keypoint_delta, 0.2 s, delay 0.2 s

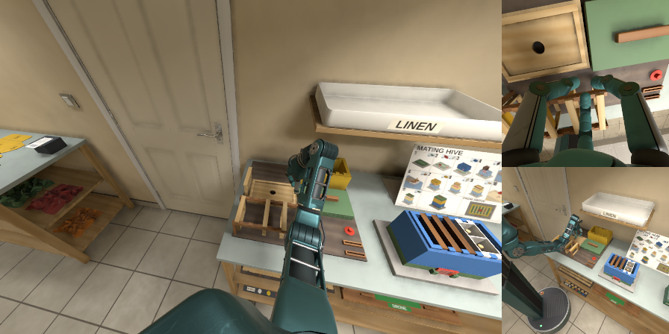R 197 536 470, 10 99 4, 65 -4 -76, 21, tips 0 -19 152, 16 9 152, -16 9 152. Base. Head 55 42. Camera 1543, 0 67 74, 100 0 0

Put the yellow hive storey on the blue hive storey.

R536512512509492555519501487t500484500i514508500m486508500 B500500500
